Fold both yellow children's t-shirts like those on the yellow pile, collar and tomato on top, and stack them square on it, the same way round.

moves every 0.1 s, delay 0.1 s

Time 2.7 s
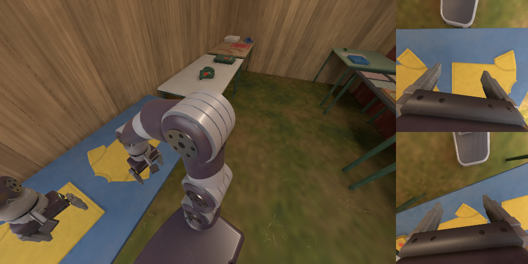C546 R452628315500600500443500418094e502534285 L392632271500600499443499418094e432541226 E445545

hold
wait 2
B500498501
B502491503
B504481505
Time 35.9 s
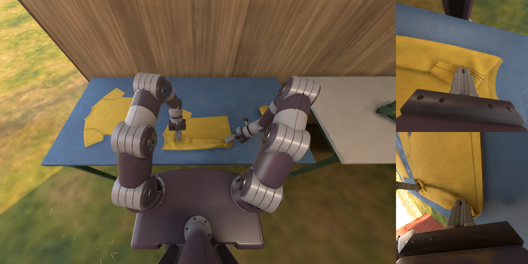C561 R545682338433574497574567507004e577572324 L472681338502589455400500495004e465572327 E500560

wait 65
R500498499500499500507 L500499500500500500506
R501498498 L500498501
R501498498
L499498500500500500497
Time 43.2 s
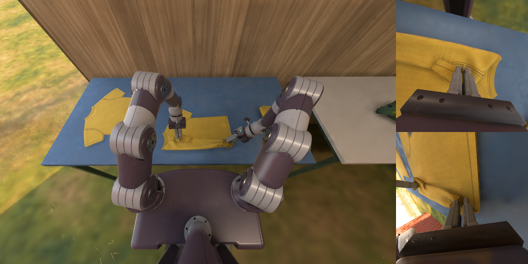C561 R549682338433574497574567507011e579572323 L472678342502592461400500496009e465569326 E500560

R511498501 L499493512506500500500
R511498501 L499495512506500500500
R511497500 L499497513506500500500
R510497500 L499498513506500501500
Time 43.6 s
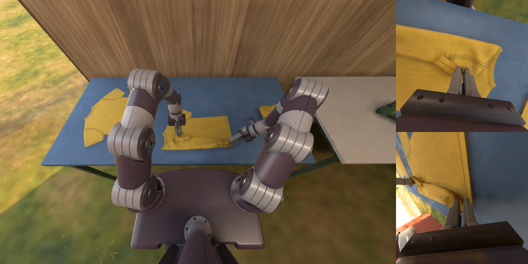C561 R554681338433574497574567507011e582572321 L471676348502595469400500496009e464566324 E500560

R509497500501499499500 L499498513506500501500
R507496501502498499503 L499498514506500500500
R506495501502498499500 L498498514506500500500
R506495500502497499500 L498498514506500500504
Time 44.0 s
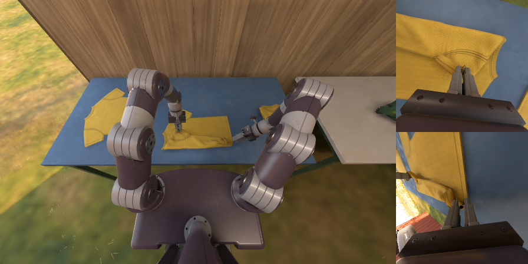C561 R557680339434575497574566510014e584571320 L471676353501597476400500496009e464566324 E500560

R506495500503497499500 L499497514506500500500
R505494501503497499504 L499497514507500500504
R504493501503497499500 L499496514507500500500
R504493501503497499500 L499495513506500500503
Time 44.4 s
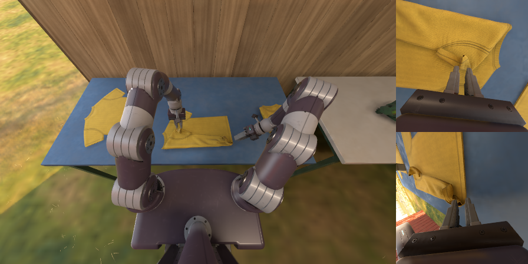C561 R560677339435576497575564516018e584569319 L471675360501599485400500496017e464565324 E500560

R503493500502497499500 L498494514506500500500
R502493500502497499500 L498494513506500500500
R500495500 L499496507
R499497500501500500503 L500498501
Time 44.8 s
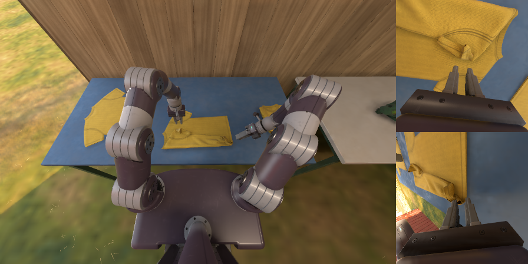C561 R561675340436577497575563521018e584567318 L470673365501600493400500496020e464564323 E500560

hold
R500500499500500500500
L499499499
hold
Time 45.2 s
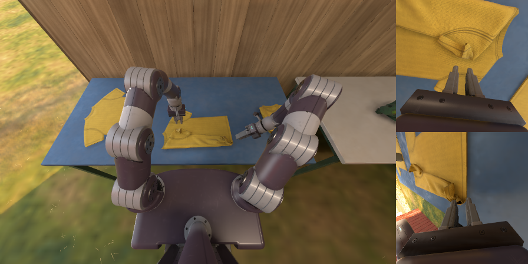C561 R561675340436577497575563521021e584567318 L470673365501600493400500496020e464564323 E500560

hold
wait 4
R499498499501499500503 L499499499500500500503
R497495499504494498500 L499499498
R495493499507489496500 L499498496501500500504
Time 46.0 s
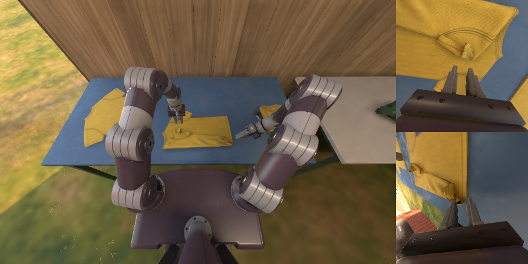C561 R561674340437578497575562525024e583566317 L470673365501600493400500496023e463564323 E500560

R494491499508486496500 L499498494
R494491499509485496504 L499498494501500500504
R494492499509486495500 L500498495
R493492499508486495503 L500498494501500500504
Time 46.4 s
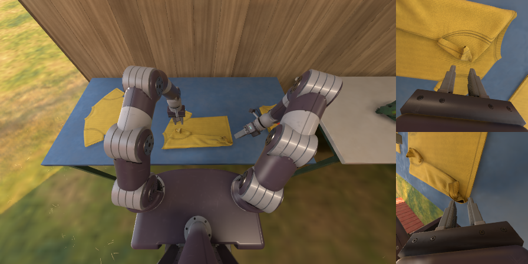C561 R559671340443582494571552548028e578561316 L470672363500600494400500496031e464562322 E500560

R494492499508486496500 L499498493
R494492499509486496500 L499497493501500500505
R493493499509486495500 L499497493
R493494499509486495505 L500498493500499500506
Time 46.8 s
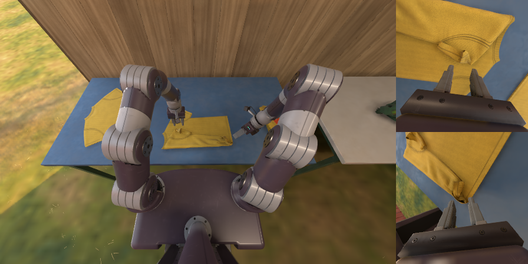C561 R556668340451587494561539568031e572556314 L470671360500600495400500496040e464560320 E500560

R493495500508486496500 L500498493501499500500
R493495500508486496500 L499498492501500500505
R493496500509485496500 L499498492
R493497500509486495505 L499499492501500500507
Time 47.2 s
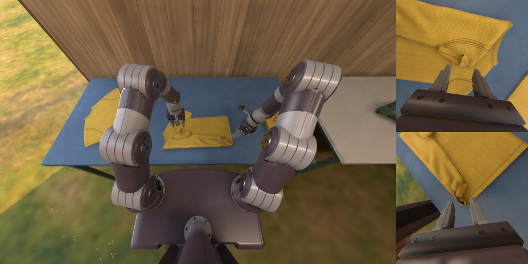C561 R553667340458590496546526585036e567553313 L470671357500600496400500495051e464558318 E500560

R493498499508486496500 L500499492
R493498499507485496504 L500499492501500500506
R492499499506485497500 L500498492
R492499500505484497504 L499499491501500500506
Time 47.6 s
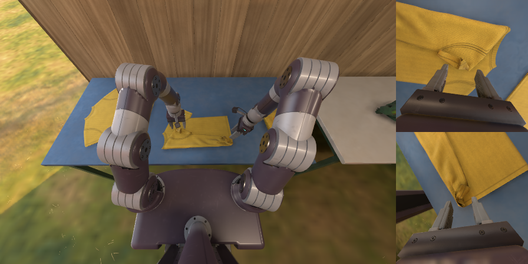C561 R550666341464593497527514595045e563551311 L471671354500600497400500495064e464557316 E500560

R492500499505484497500 L499499492
R492500499505484497504 L500499491501500500507
R491500499504484497500 L500499491
R491499499504483497503 L500499491501500500504
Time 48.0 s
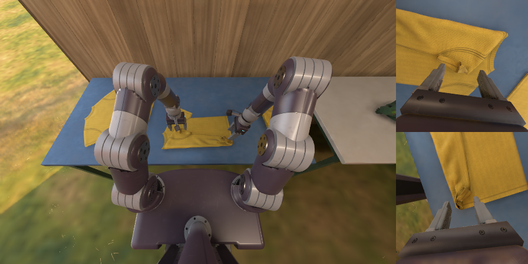C561 R547666341469595495504506600053e558550312 L471671351500600499400500495077e464555314 E500560

R491499499504484498500 L500499492
R491500499504484498504 L499500491501500500500
R491500499504484497500 L499500490
R491499499504484497504 L500501490500500500504
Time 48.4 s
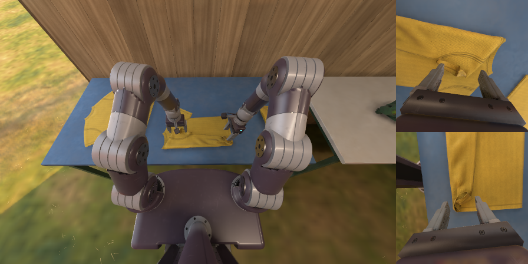C561 R543667341475597494479501598060e554550312 L471671347500600500400500495081e464554312 E500560

R491499499505484497500 L500502490
R490500500505484497504 L500502490
R490500500504483497500 L500502489
R490500500504484498504 L499503490500500500503
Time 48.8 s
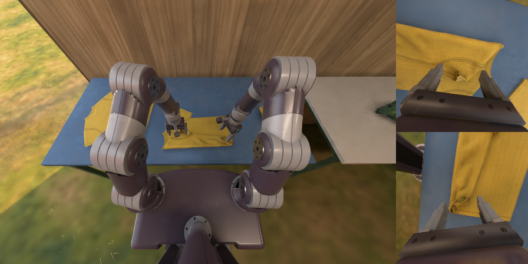C561 R538667341481598495452496588072e549549311 L471672343500600500400500495088e465553311 E500560

R491500499504484498500 L499504492
R491500499504484497504 L500504492
R490500500505484497500 L500504493
R490500500505484498504 L500504495
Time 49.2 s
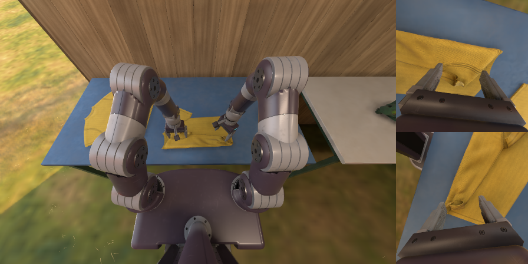C561 R534667341486599497435493575076e545549310 L471674340500600500400500495088e465554311 E500560

R491500499504484498500 L500504496
R491500499504483497500 L500504498500500500503
R490500500503483497500 L500504498
R489500499501483498504 L500505498
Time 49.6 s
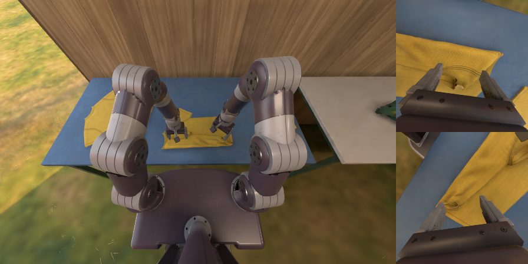C561 R530668341491600499417492556080e541549310 L471676339500600500400500495091e465555312 E500560

R488502499501484498500 L500505499
R488503499501484498500 L500505499
R488504499501483498500 L500506499
R488505499501483498503 L500506499
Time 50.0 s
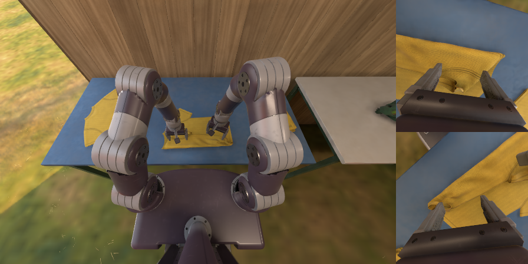C561 R525669341494600499406495533084e536550310 L471679339500600500400500495091e466557314 E500560

R489507499501483498500 L500505499
R490509499501483498500 L500505499
R492510499502483498500 L500505499
R495512500502484498503 L500505499
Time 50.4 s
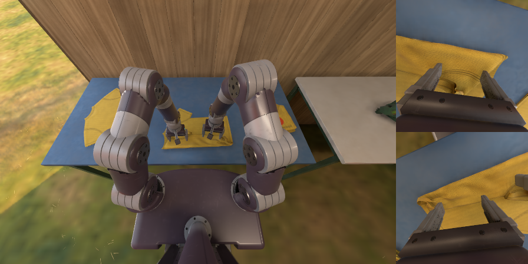C561 R521673341498600499400498508087e532553312 L471682339500600500400500495091e466559315 E500560

R498522499501488498500 L500504499
R499529499500493499500 L500504499
R500520499500497500500
R500507499501499500500
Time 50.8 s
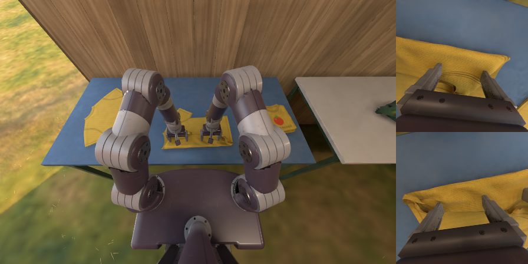C561 R520683341500600499400500495090e529561317 L471684339500600500400500495091e467561316 E500560

hold
hold
hold
hold
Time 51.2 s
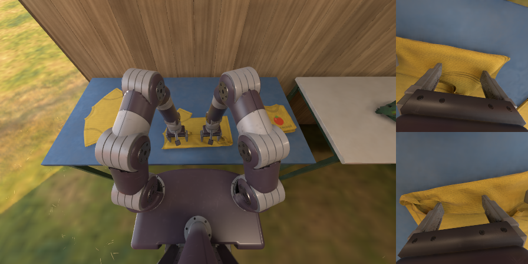C561 R520683341500600500400500495090e528561317 L471683339500600500400500495091e466561316 E500560

hold
L500500499
R500500499
L500500499
R500500499
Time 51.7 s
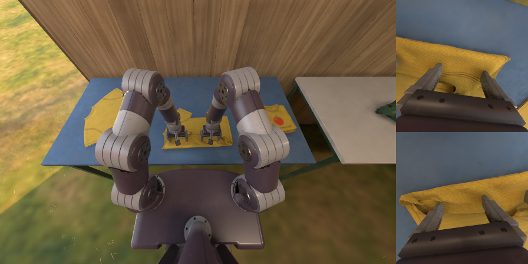C561 R520683341500600500400500495090e528561317 L471684339500600500400500495091e466561316 E500560

R501500499 L500500499
L500501499
R500500499
hold
R500500499 L500500499
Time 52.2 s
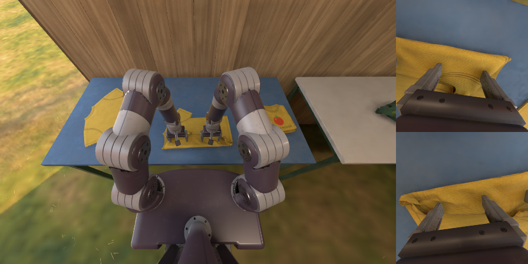C561 R520684341500600500400500495090e528561318 L471684339500600500400500495091e467561316 E500560

R500500497 L501500497
R500501495 L501500495
R501500494 L500500493
R501500494 L500500493
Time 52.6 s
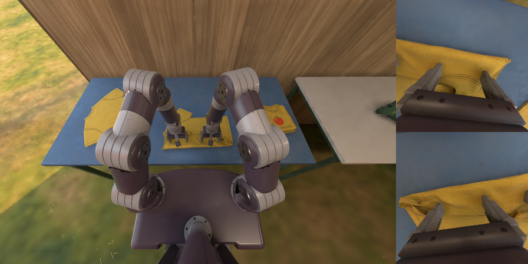C561 R520684340500600501400500495090e528561317 L471685337500600500400500495091e467561316 E500560

R500500494 L500500493
R500500494 L500500494500500500497
R501500494 L501501494
R501500494 L501501494
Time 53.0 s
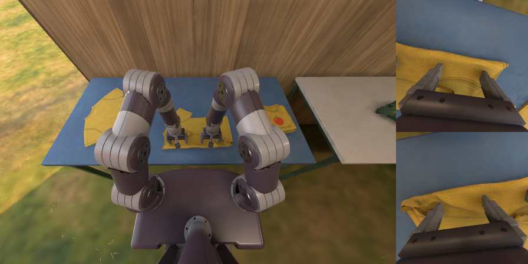C561 R520685338500600501400500495090e528561317 L471685335500600500400500495088e467561316 E500560

L500500495
hold
hold
L500499499500500500503
hold
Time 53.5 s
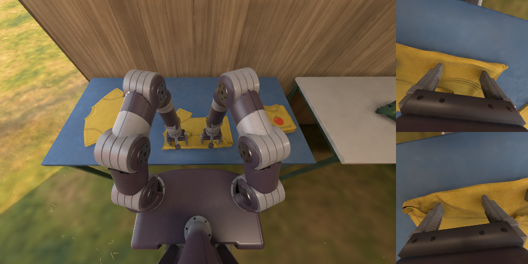C561 R520685337500600500400500495090e528561317 L471685334500600500400500495088e467561315 E500560

hold
L500499500500500500497
hold
hold
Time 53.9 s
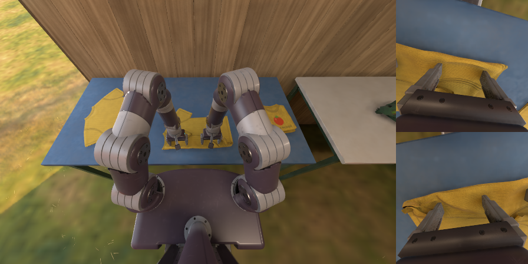C561 R520685337500600500400500495090e528561317 L471685334500600500400500495088e467561315 E500560

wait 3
R500500499 L500500499
hold
R500501499 L500501499
hold
hold
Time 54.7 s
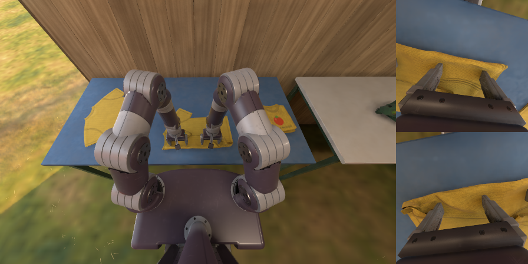C561 R520685337500600500400500495090e528561317 L471686334500600500400500495088e467561316 E500560

R500500499 L501500499
hold
R500501499 L500501499
hold
hold
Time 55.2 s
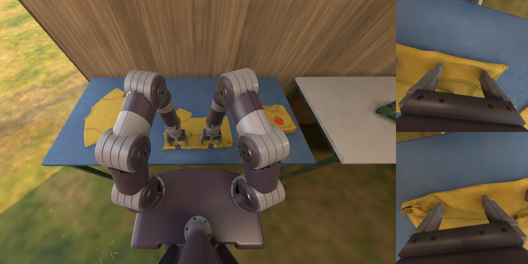C561 R520686337500600500400500495090e527562317 L471686334500600500400500495088e467562316 E500560

R500500497 L500500497
R500500495 L500500494
R501500495 L501500492
R501500495 L501500492
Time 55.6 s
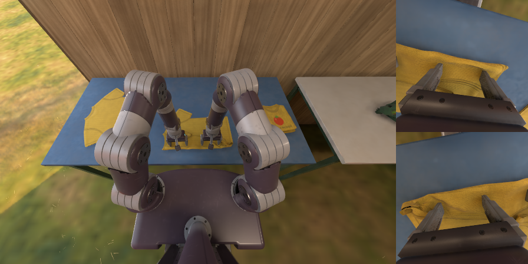C561 R520686335500600501400500495090e527562317 L471686332500600500400500495088e468561315 E500560

R500500494 L501500493
R500500494 L500500493
R500500495 L500500492
R500500495 L501500492
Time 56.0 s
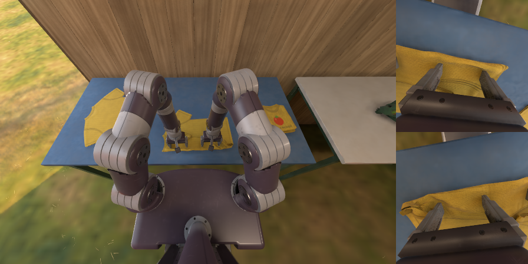C561 R520686334500600500400500495090e527561316 L471686330500600500400500495088e468561315 E500560

R501500494 L501500493
R501500494 L500500493
R500500495 L500500492
R500500495 L501500492
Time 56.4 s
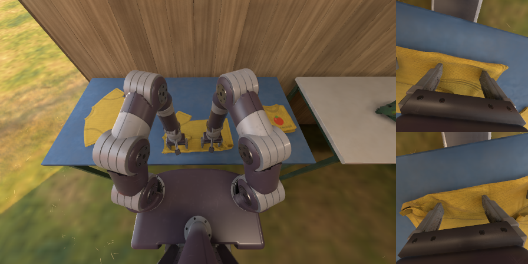C561 R520686332500600500400500495090e527561316 L471686327500600500400500495088e468561314 E500560

R500500495 L501500493
R500500495 L500500493
L500500495
R500500498
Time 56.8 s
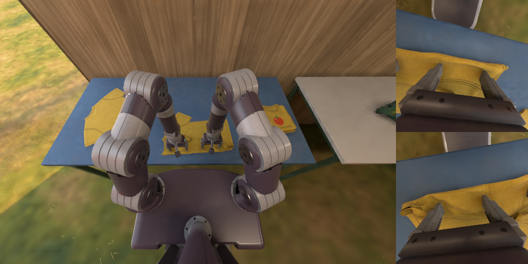C561 R520686330500600500400500495090e526561315 L471686325500600500400500495088e469560313 E500560

hold
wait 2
R500492500500499500500 L500499499500499500500
R500483502500498500500 L500498499
R499478504500498500500 L500496498
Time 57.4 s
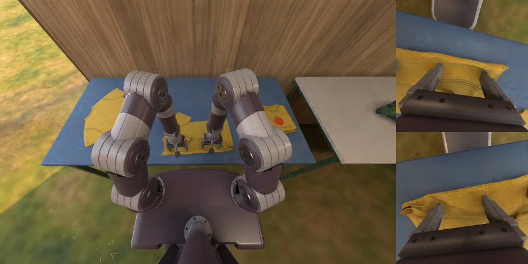C561 R520683330500600500400500493090e527558313 L471686325500600500400500494088e469560313 E500560

R498478505500498500500 L500495499500499501500
R497483507499497500500 L500495500
R496488510499497500500 L500496500501499500500
R494493515500497500500 L500496499500499500500
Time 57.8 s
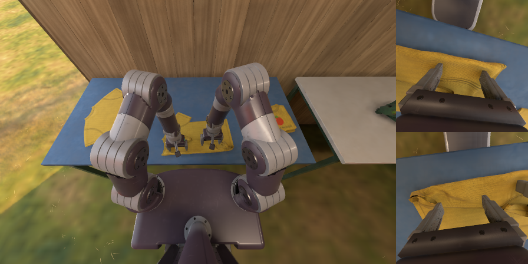C561 R519676333500600500401500490090e529553310 L471684325499600500400499493088e469558312 E500560

R491495521500497500500 L500496499500499500500
R488496527500497500500 L499497500500499500500
R485496531500497500500 L499498500500499500500
R482497533501497500500 L498498500
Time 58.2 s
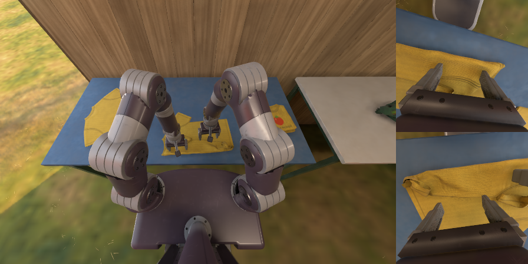C561 R514673345500600499401500485090e527556313 L471683325500600500400500491088e468558311 E500560

R480498533501497500500 L498498502
R478498529501496500500 L497498503
R476499524500496501500 L496499503
R474500519 L496499503
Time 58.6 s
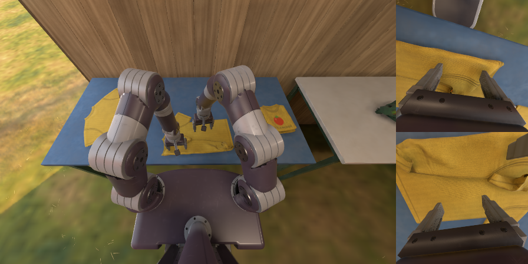C561 R506673357501600500402501480090e523562318 L470682326500600500400500491088e467557311 E500560

R471502516501498500500 L497499504
R468504513501498500500 L498499503
R466505512 L498499502
R468507511501499501500 L498500501
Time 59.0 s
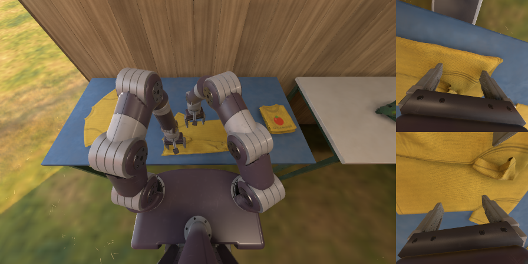C561 R493674364501600499403501477090e515570321 L469682327500600500400500491088e466557312 E500560

R470508510501498501500 L499501501
R475509508 L500502500
R480510506500499501500 L500502500
R486511504 L500503500
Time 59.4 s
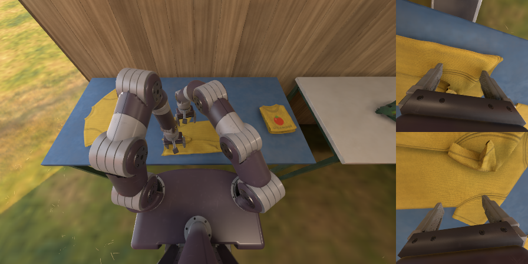C561 R481678368501600499403500475090e509579323 L468683328500600500400500491088e466558313 E500560

R491512503501499500500 L500503499
R495514502501499500500 L500503499
R497515501 L501502499
R499510499 L501501499
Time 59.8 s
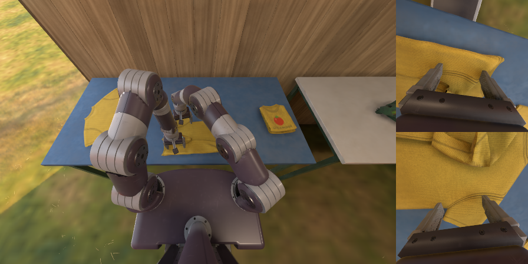C561 R477684370501600500403500474090e507585324 L468685328500600500400500491088e466560314 E500560

hold
hold
hold
hold
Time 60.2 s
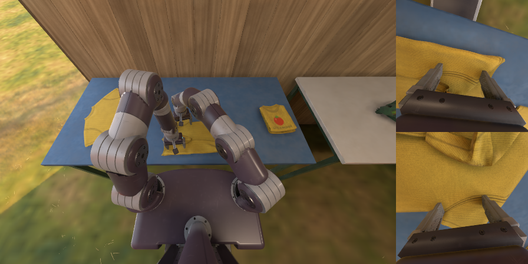C561 R477686370500600500403500474090e507586324 L468685328500600500400500491088e466560314 E500560

hold
R501499500
hold
L502499500
hold
R501499499 L501500499
hold
